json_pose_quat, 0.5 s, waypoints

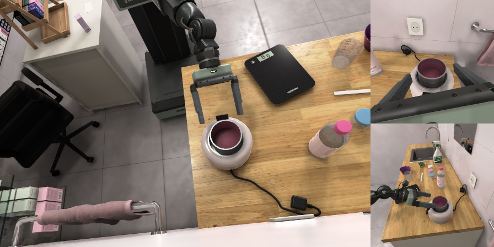R 832 194 1056, 89 -2 -45, 9 -97 23, 110. Camera 1125 155 1696, -42 -10 -90, 18 96 -19
{"arm": {"position": [0.832, 0.194, 1.056], "rotation": [0.077, 0.844, 0.101, 0.521], "gripper": 0.110}}

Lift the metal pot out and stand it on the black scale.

{"arm": {"position": [0.881, 0.193, 1.023], "rotation": [-0.049, 0.881, 0.107, 0.458]}}
